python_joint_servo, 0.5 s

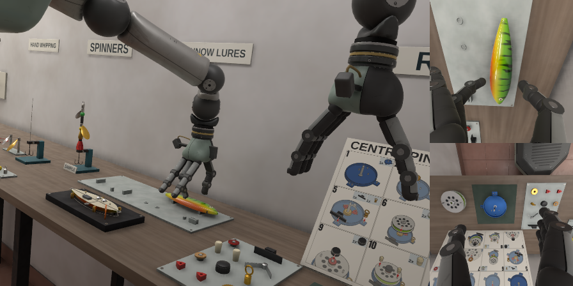R joints -16 107 3 123 -70 7 37, 375 -454 238, 0 0 -100, 0 100 0, 126, tips 0 -75 145, 23 74 147, 0 74 147, -23 74 147. L joints 78 -16 -132 24 -60 29 -42, 642 -2 58, 0 0 -100, 100 -9 0, 59, tips 0 40 145, 23 -102 130, 0 -36 147, -23 -101 131. Torso joints 819. Base. Camera -149 -572 324, 83 55 -13, 56 -82 13
right.servo_j([-0.284, 1.869, 0.055, 2.138, -1.215, 0.114, 0.639])
right.gripper.move(0.126)
right.move_thumb(0.000, -0.075, 0.145)
right.move_index(0.023, 0.074, 0.147)
right.move_middle(0.000, 0.074, 0.147)
right.move_ring(-0.023, 0.074, 0.147)
left.servo_j([1.368, -0.288, -2.311, 0.427, -1.053, 0.500, -0.737])
left.gripper.move(0.059)
left.move_thumb(0.000, 0.040, 0.145)
left.move_index(0.023, -0.102, 0.130)
left.move_middle(0.000, -0.036, 0.147)
left.move_ring(-0.023, -0.101, 0.131)
torso.move(0.819)
base.move(0.000, 0.000, 0.000)

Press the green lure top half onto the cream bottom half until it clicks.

right.servo_j([-0.285, 1.870, 0.056, 2.139, -1.215, 0.114, 0.640])
left.servo_j([1.329, -0.295, -2.347, 0.383, -1.017, 0.526, -0.719])
left.gripper.move(0.058)
left.move_thumb(0.000, 0.039, 0.145)
left.move_index(0.023, -0.104, 0.129)
left.move_middle(0.000, -0.037, 0.147)
left.move_ring(-0.023, -0.103, 0.129)
